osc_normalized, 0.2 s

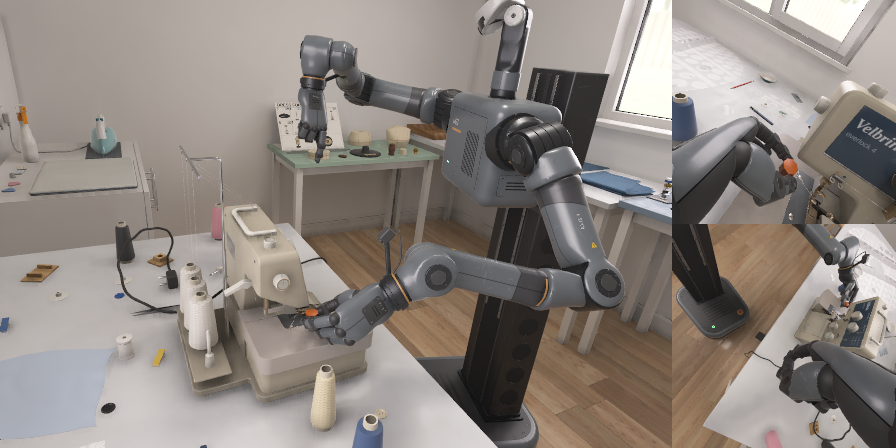R 520 -89 1073, 22 -52 -83, -16 82 -55, 0, tips 35 77 95, 30 110 121, 6 40 65, -13 38 60. L 538 420 867, 65 -55 -52, -54 -82 19, 6, tips 16 -30 123, 25 -60 125, 6 -45 64, -14 -43 57. Base. Camera 605 1051 1312, -14 -91 -38, -99 12 6

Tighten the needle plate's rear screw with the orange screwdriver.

[0.000, 0.000, 0.000, 0.000, 0.000, 0.000, 1.00, 0.000, 0.000, 0.000, 0.000, 0.000, 0.000, 0.000, 0.000, 0.000, 0.000, 0.000, 0.000, 0.081, -0.047, 0.000, -0.004, 0.003, 0.081, 1.00, 0.000, 0.000, 0.000, 0.000, 0.000, 0.000, 0.000, 0.000, 0.000, 0.000, 0.000, 0.000, 0.000, 0.000, 0.000]
